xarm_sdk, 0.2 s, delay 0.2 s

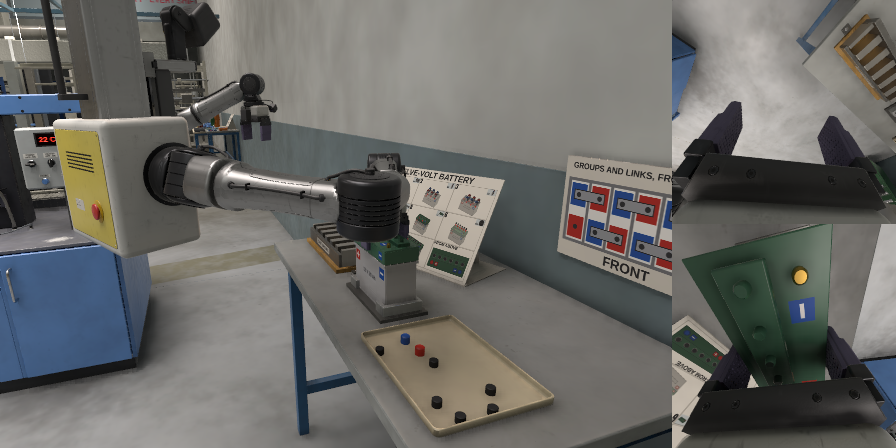R 405 -425 153, 0 0 -100, -87 48 0, 84. L 548 232 368, 0 0 -100, 0 -100 0, 94. Base. Camera -394 -1016 477, 70 66 -27, 68 -74 -3
right.set_servo_cartesian([405.2, -425.1, 153.4, -179.8, -0.2, -119.0])
right.set_gripper_position(759)
left.set_servo_cartesian([548.3, 232.4, 367.7, -180.0, 0.0, 0.0])
left.set_gripper_position(850)
base.move(0.0, 0.0, 0.0)

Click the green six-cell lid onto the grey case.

right.set_servo_cartesian([405.7, -425.2, 142.2, -179.7, -0.2, -119.0])
right.set_gripper_position(684)
left.set_servo_cartesian([548.3, 232.3, 367.6, -180.0, 0.0, 0.0])
base.move(0.1, 0.1, 0.0)
